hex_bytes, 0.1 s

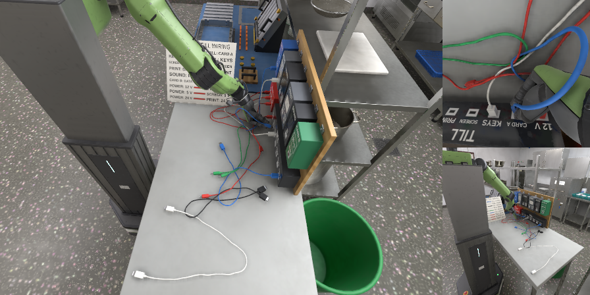R 220 760 714, 76 7 -64, 6 98 18, 0, tips 3 34 123, 17 52 126, 7 45 62, -10 43 56. Base. Camera 1628, 2 79 61, 100 -2 0

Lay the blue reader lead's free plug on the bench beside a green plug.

8137FD7E9800800800FFF800800800800800800800800800800800800800800800
